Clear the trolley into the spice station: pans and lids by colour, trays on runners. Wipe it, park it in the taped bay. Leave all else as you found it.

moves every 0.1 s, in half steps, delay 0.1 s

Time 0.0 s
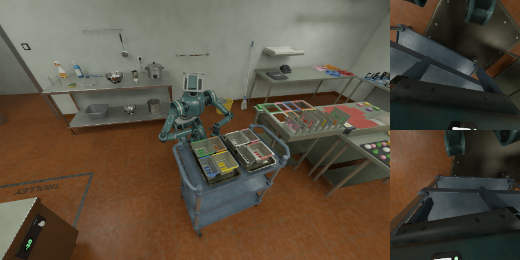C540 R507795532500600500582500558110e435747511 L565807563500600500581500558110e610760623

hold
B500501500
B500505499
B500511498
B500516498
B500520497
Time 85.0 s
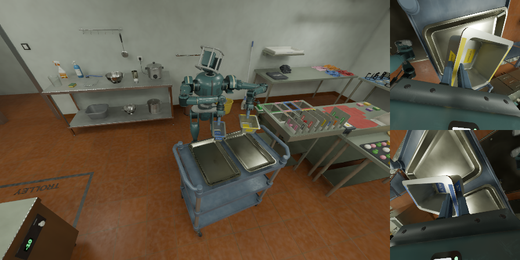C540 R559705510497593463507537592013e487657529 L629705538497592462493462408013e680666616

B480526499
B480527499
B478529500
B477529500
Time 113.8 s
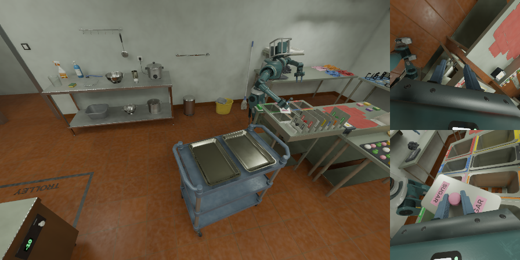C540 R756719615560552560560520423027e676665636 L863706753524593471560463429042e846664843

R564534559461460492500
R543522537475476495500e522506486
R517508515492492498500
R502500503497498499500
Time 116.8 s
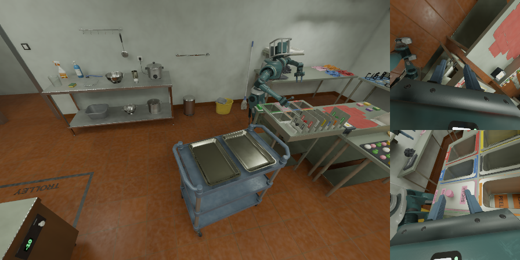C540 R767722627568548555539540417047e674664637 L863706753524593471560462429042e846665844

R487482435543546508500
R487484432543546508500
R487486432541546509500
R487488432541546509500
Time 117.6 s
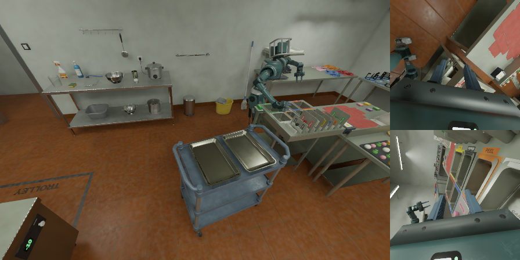C540 R760716597593531521481588456047e672662639 L863706753524593471560462429042e846665843

R483498430543546508500
R483500430543546508500
R481502429543546508500
R480504432541546509500
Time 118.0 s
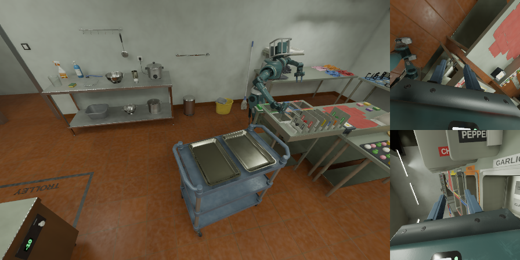C540 R757716583595533501468594491047e671661639 L863706753524593471560462429042e846665843

R480506432541546509500
R479508430543546508500
R480510432543544508500
R480512432543546508500
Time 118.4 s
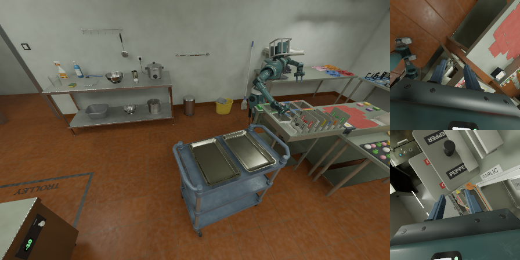C540 R752717568589542480466588534047e671661639 L863706753524593471560462429042e846665843

R479512435541546509500
R478512436541546509500
R478512440538542507500
R488510463525526503500
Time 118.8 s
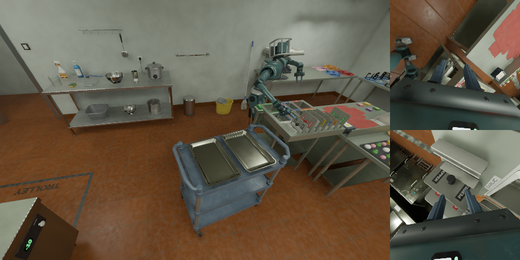C540 R747720553576555466479570568047e675664637 L863706753524593471560462429042e846665843

R496504486511512502500
R498500497
R500500500500500500500
hold
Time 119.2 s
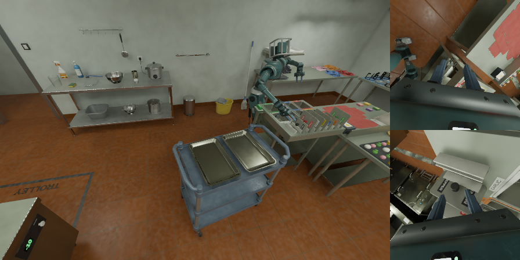C540 R745721550572559464485564575047e677666635 L863706753524593471560462429042e846665843

hold
hold
R527520487500500500497
R554542473e555536474
R558546472
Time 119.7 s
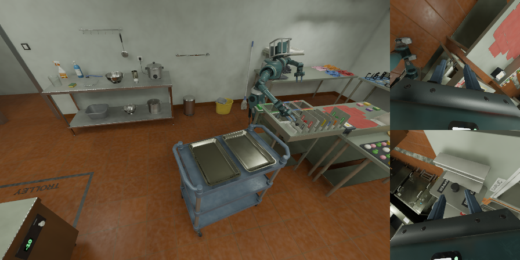C540 R747722549573559464485564575044e679668634 L863706754524593471560462429042e846665843

R544532476497500499500
R526522488
R513512494
hold
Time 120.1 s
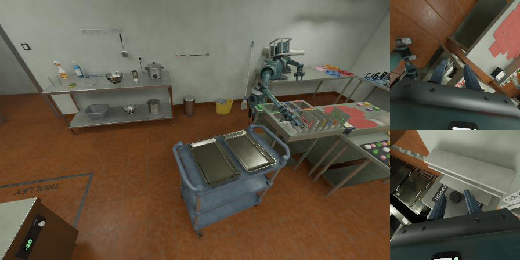C540 R758730544573558464485565575044e691675629 L863706753524593471560462429042e846664843

hold
R500500500500500500460
R500500500500500500460
R500500500500500500460
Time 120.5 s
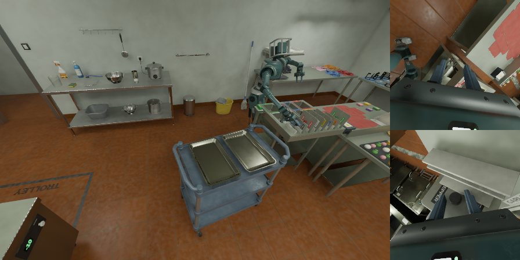C540 R758731544573558464485565575038e691675629 L863706753524593471560462429042e846665843

R500500500500500500466
hold
hold
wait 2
R500472500
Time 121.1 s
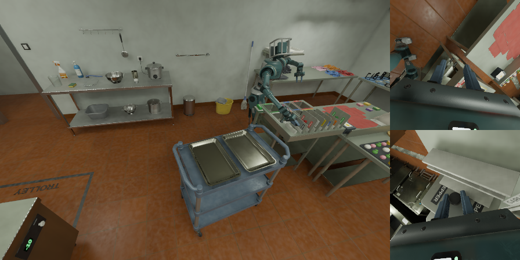C540 R758731544573558464485565575027e691675629 L863706753524593471560462429042e846665843

R499444503
R494436513499500506500
R492446529499498513500
R485464557496498524500
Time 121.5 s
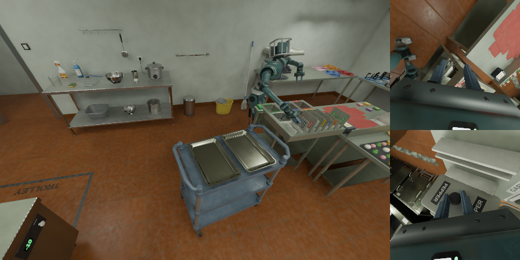C540 R758722545572560464484564575027e687670630 L863706753524593471560463429042e846665843

R478486583493500533500
R476494596491500541500
R479498600490498544500
R482500602491498549500
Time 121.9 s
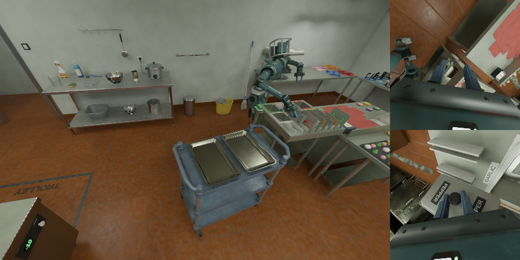C540 R753717561555574461468562572027e674662637 L863706753524593471560462429042e846665843

R489504609491500553500
R501506609489500557500
R519510607487500558500
R538512597488500555500
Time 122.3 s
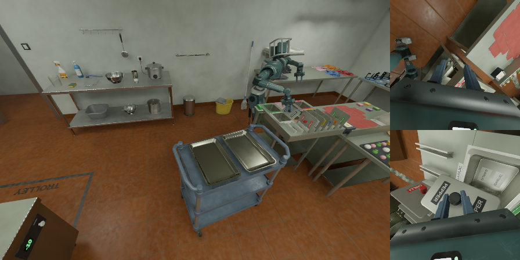C540 R751717585523586454445550567027e671660639 L863706753524593471560462429042e846665843

R556514587490500551500e618540436
R570514579492500546500e647534441
R583510570493500540500e659534455
R589512564494500535500e662532474
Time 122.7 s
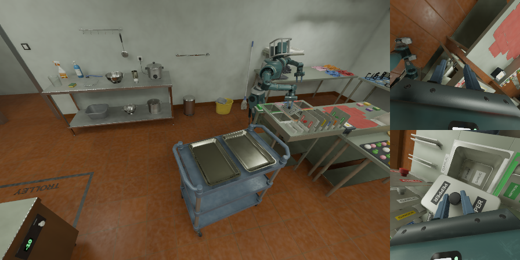C540 R763719604490584447429531564027e695668627 L863706753524593472560463429042e846665843

R592514557493500530500e660526494
R598512553494500528500e660498509
R601512549495498525500e656472523
R600510545495498522500e646468539
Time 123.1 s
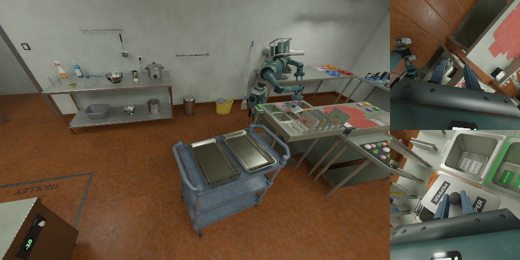C540 R787723618468575443424515563027e739670626 L863706753524593472560463429042e846664843

R602510544497500521500e638478556
R604510543498500518500e635478573
R603510538498498518500e628476589
R583508530497498514500e603482586
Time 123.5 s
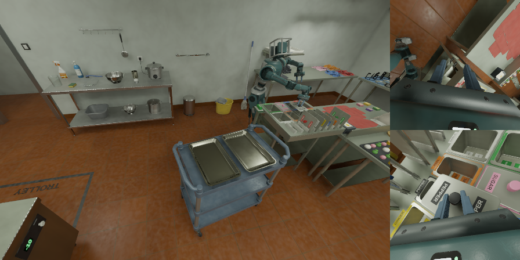C540 R807725627457568441422505563027e763666637 L863706753524593472560463429042e846664843

R547504517e555488552
R519502507500498500500e521490522
Re508492509
hold
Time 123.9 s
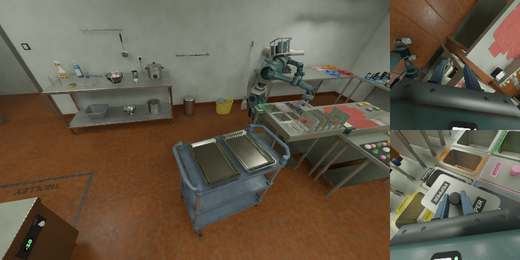C540 R819726631453564440422501562027e777663649 L863706753524593471560462429042e846664844

hold
hold
hold
R486504449498502501500
R472510401
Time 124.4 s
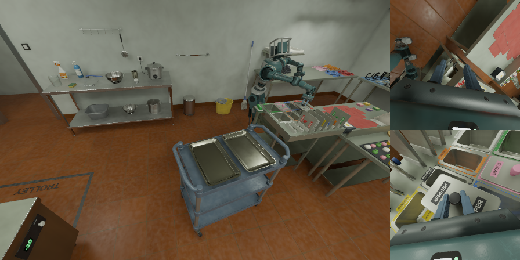C540 R819726631453565440421501562027e777662650 L863706753524593471560462429042e846664844

R467520390
R472526401
R484536442
R495542482
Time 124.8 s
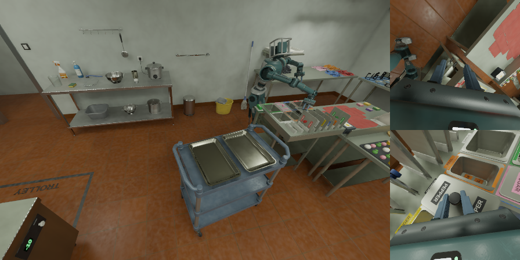C540 R812731607452564440422500563027e770666643 L863706753524593471560462429042e846664844

R501536497
R503520501500500500520
hold
hold
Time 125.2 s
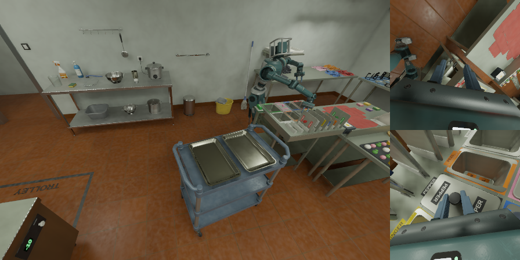C540 R812737606452564440422500563031e771669644 L863706753524593471560463429042e846664844

R500500500
hold
hold
R510474515
R515452526501500497500
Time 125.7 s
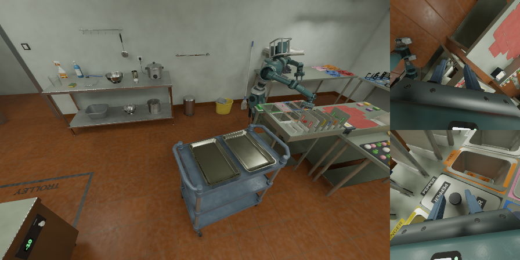C540 R812737607452564440422500563047e772668644 L863706753524593471560463429042e846664844

R486454516501500487500e467448467
R447466496505500478500
R417480478508502469500
R404488469509502463500
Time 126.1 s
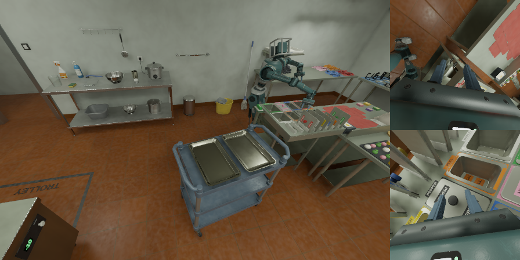C540 R809728609458569441422507562047e763659637 L863706753524593471560463429042e846664844

R403490465510500460500
R406490458510500456500
R409490451510502453500
R416488447510502453500
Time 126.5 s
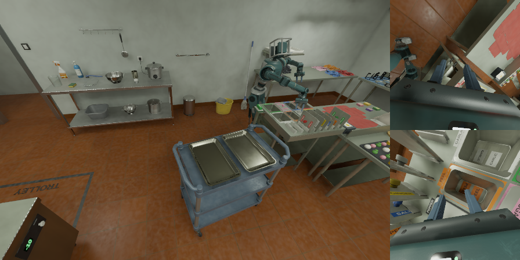C540 R788725601483582446427527564047e728654624 L863706753524593471560462429042e846664844

R425484439511500450500
R431482430513500446500
R440480422514500444500
R454478413511500440500
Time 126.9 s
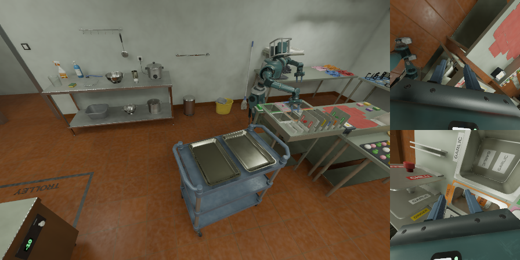C540 R769722586521587454445549568047e684660631 L863706753524593471560462429042e846664844

R472478413511500443500
R484478413512500445500
R496478419510500453500
R503480427507502460500
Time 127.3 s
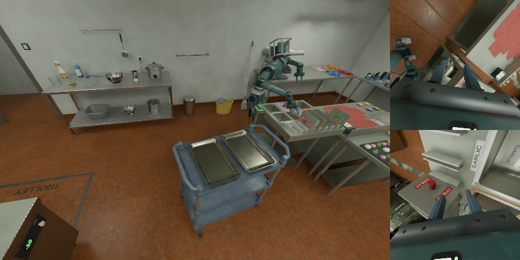C540 R763717567555574462468561573047e677662635 L863706753524593471560462429042e846664844

R510482434507502462500
R508486450506500472500
R505492475502500484500
R503496493
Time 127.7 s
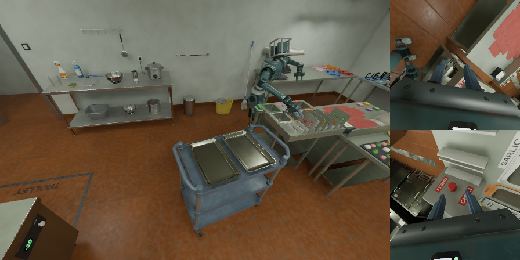C540 R764714555570561464483563575047e681662633 L863706753524593471560462429042e846664844

hold
hold
hold
R528522484500498500497
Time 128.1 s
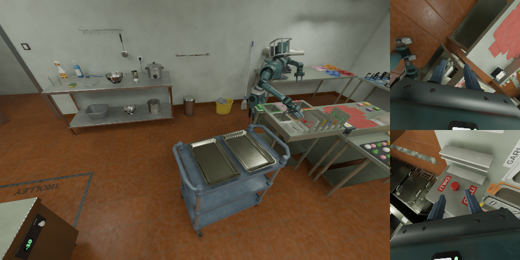C540 R764713554572559464485564575047e682662632 L863706753524593471560462429042e846664844

R553544471499498498500
R557548470
R543536477
R526520488
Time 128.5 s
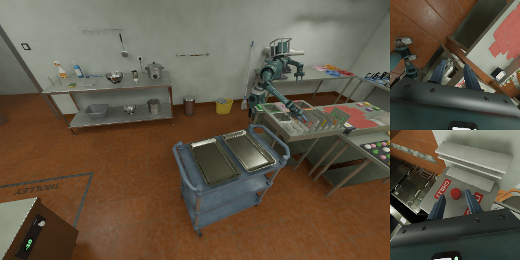C540 R774722549573559465484564575047e692665628 L863706753524593471560463429042e846664844

R513510494
R505506497
hold
hold
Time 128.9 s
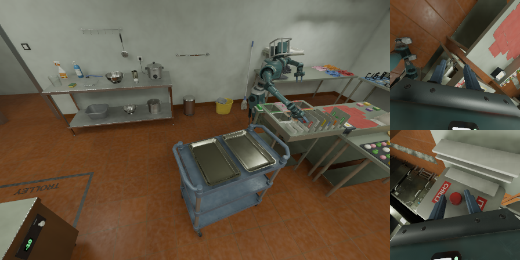C540 R776724547573559464484565575044e698667626 L863706753524593471560462429042e846664844

R500498500500500500460
R500500500500500500460
R500500500500500500465
hold
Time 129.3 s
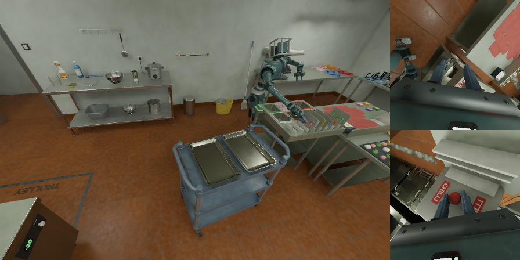C540 R776724547573559464484565575027e698667626 L863706753524593471560462429042e846664844

hold
hold
R500472500
R501442502
R499426506496496498500
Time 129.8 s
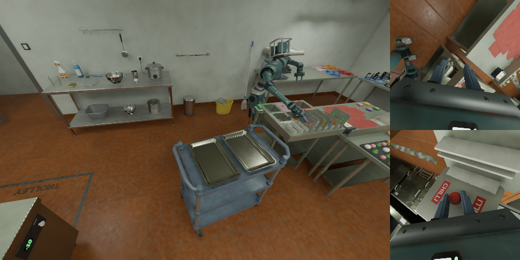C540 R777720547573559464484565575027e697666626 L863706753524593472560463429042e846664844

R499424513489488498500
R501416531475474495500
R502410547461462492500
R502410556456456490500
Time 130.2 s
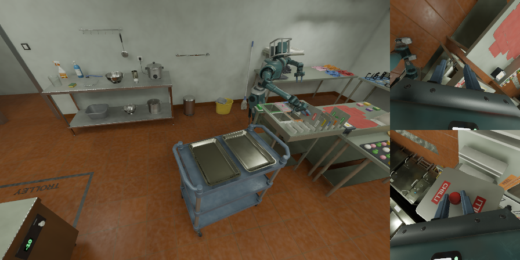C540 R777702552579552468476574562027e690661628 L863706753524593471560463429042e846664844

R507418559456454490500
R510430560457454489500
R513440561457454489500
R517448563455454489500
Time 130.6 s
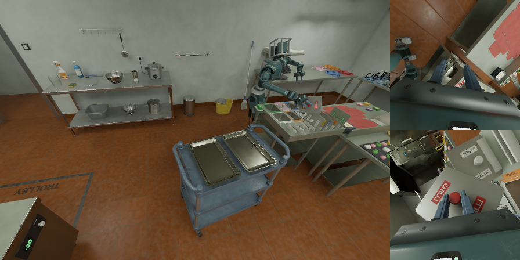C540 R779684567592536485466592518027e681661633 L863706753524593471560463429042e846664844

R521458562455454489500
R525468565456454490500
R528478565456456490500
R531488566456456490500
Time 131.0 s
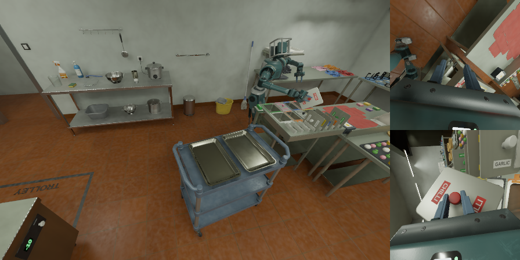C540 R784676581596528507475593474027e681661632 L863706753524593471560463429042e846664844

R532498568456454490500
R534506568456454490500
R540516569456454490500
R544526569456456490500e539500482
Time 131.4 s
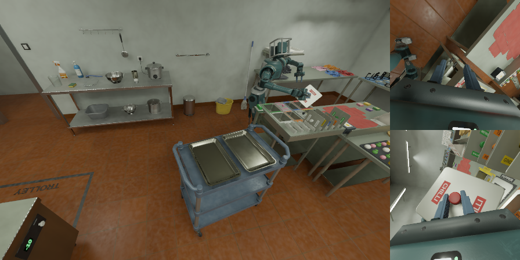C540 R792678596591528531496579439027e687662629 L863706753524593471560463429042e846664843

R547536570456454490500e545500481
R550544570456456490500
R553554571456456490500
R556562569456456490500
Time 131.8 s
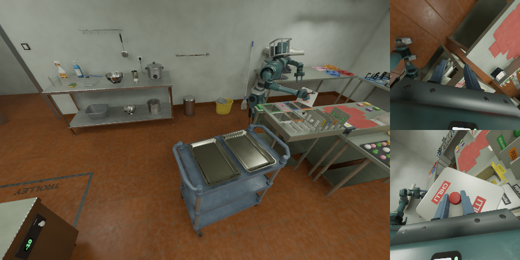C540 R804687612578537550527553420027e698663626 L863706753524593471560462429042e846665843

R557572566459456491500
R560576564459458491500
R561580561460460490500
R558582557464464492500e575516499
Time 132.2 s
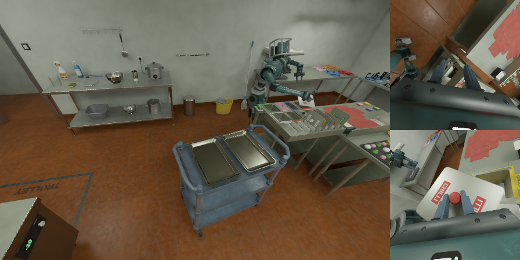C540 R816702625564549559553528420027e711667623 L863706753524593471560462429042e846665843

R557584556465466494500e580516503
R556580550467468493500e575520509
R551576546471472492500e571518511
R532546527482482495500e544514510
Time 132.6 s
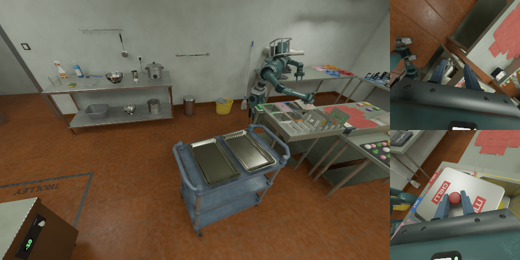C540 R829721637551561561574505433027e728671624 L863706753524593471560463429042e846664843

R512518511492492498500e519506504
R501502502
hold
hold
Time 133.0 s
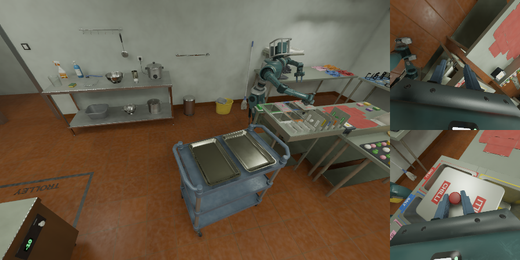C540 R831725639548564560578500437027e735673625 L863706753524593471560462429042e846665843

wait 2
R514504536499500503500
R531510573498500504500
R535510587498500504500
R533510584498500504500
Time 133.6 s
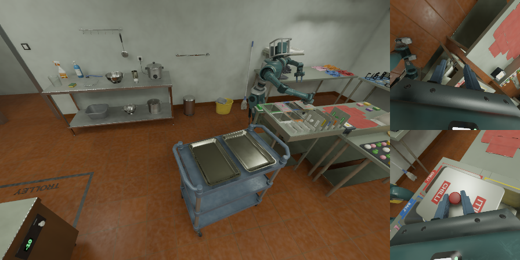C540 R836727650547566559578501437027e739673626 L863706753524593471560463429042e846665843

R526518569499500503500
R519528552499500503500
R511536528
R504538509
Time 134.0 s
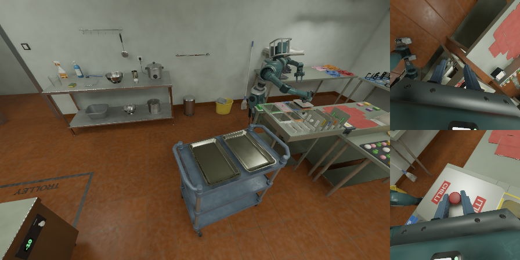C540 R841731662545567558578502437027e744674628 L863706753524593471560463429042e846665843

R500528500
R500516500500500500519
hold
hold
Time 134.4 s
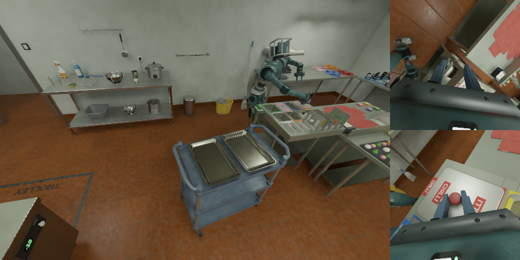C540 R842737664545568558578502437033e746677629 L863706753524593471560462429042e846665843

hold
hold
hold
R490474485
R477450467503502501500
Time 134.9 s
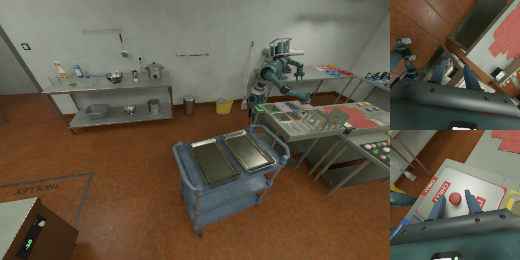C540 R841737664545568558578502437046e744676629 L863706753524593471560463429042e846665843

R465448453514514503500e446474480
R456460443527526504500
R451472434536536508500
R448482431541544509500
